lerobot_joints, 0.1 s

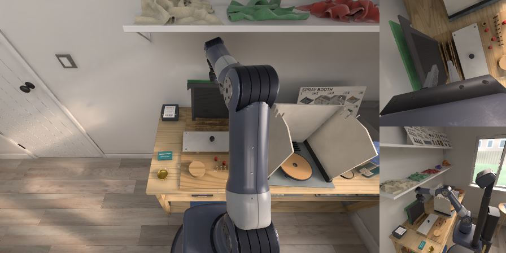R joints -6 45 47 -19 81 -79, 663 -12 345, 15 -31 -94, -98 3 -17, 26. Torso joints 583. Base. Head 0 49. Camera 20 154 786, 66 0 -75, 0 -100 0
{"j1.pos": -5.7, "j2.pos": 44.8, "j3.pos": 47.3, "j4.pos": -19.3, "j5.pos": 80.9, "j6.pos": -79.0, "grip.pos": 24, "t1.pos": 582.7, "forward.pos": 0.0, "left.pos": 0.0, "turn_left.pos": 0.0, "pan.pos": 0.1, "tilt.pos": 48.7}

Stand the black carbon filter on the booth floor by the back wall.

{"j1.pos": -5.3, "j2.pos": 52.2, "j3.pos": 35.0, "j4.pos": -19.1, "j5.pos": 85.0, "j6.pos": -81.3, "grip.pos": 24, "t1.pos": 582.7, "forward.pos": 0.0, "left.pos": 0.3, "turn_left.pos": 0.0, "pan.pos": 0.1, "tilt.pos": 48.7}
